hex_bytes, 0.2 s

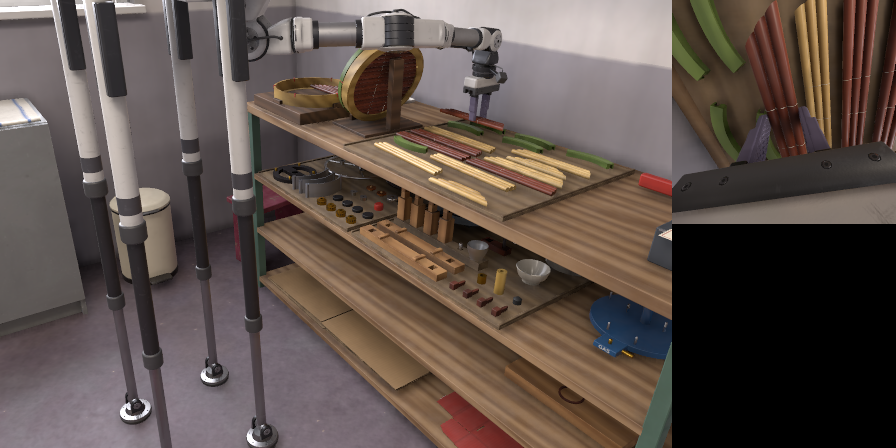R 441 461 1704, 0 100 1, -80 1 -60, 38. Base. Camera 1365, 1 44 90, 100 -2 0

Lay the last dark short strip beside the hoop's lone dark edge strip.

7C391C6AB7ED8165DEBCD800800800
